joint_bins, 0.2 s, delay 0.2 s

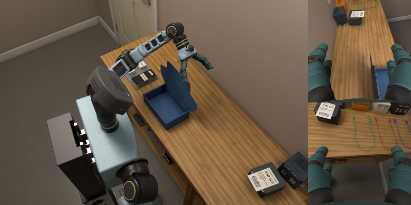R joints -42 25 86 143 -100 86 -112, 287 -498 252, 74 -12 -66, 3 -98 21, 112, tips 19 -66 131, 19 66 131, -19 66 131, -19 -66 131. L joints 55 44 -21 97 -78 91 -136, 511 152 336, 15 -78 -60, -99 -8 -15, 112, tips 19 66 131, 19 -66 131, -19 -66 131, -19 66 131. Torso joints 702. Base. Camera 32 -522 1252, 21 54 -82, 92 -40 -3

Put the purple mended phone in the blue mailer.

128 129 126 124 127 127 126 255 128 128 128 128 128 128 128 128 128 128 128 128 130 126 126 128 126 128 130 255 128 128 128 128 128 128 128 128 128 128 128 128 128 109 164 136
